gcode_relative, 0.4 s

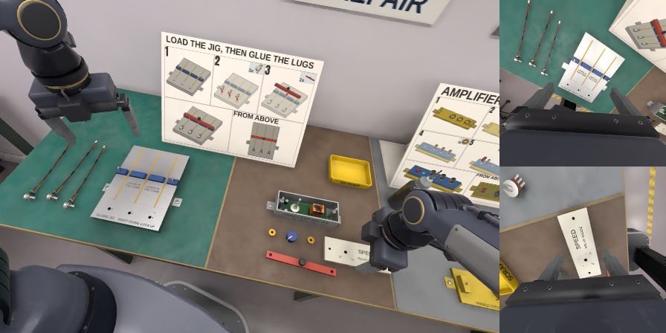R 427 -343 47, 0 0 -100, -100 -5 0, 76. L 361 259 203, 0 0 -100, 62 -78 0, 110. Base. Camera 178 -111 575, 54 16 -83, 40 -91 8

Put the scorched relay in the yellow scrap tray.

T1 G91 G1 X19.4 Y41.3 Z39.0 A-0.1 B-0.2 C-36.8 S38.0
